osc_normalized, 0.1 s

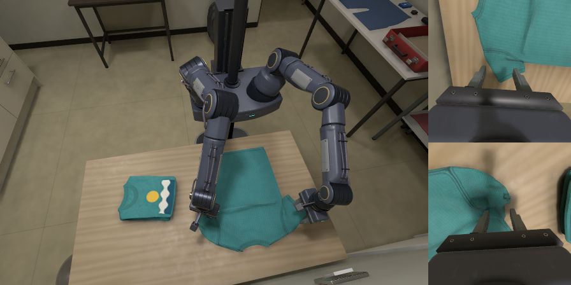R 585 -250 41, -1 0 -100, -48 -88 0, 45. L 671 114 125, -1 -14 -99, -100 0 1, 60. Base. Camera 803 -265 969, -51 11 -85, 19 98 1

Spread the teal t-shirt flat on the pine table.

[0.007, -0.001, 0.027, 0.000, 0.000, 0.000, 0.17, -0.005, 0.000, 0.001, 0.014, 0.002, 0.028, 0.35, 0.000, 0.000, 0.000]
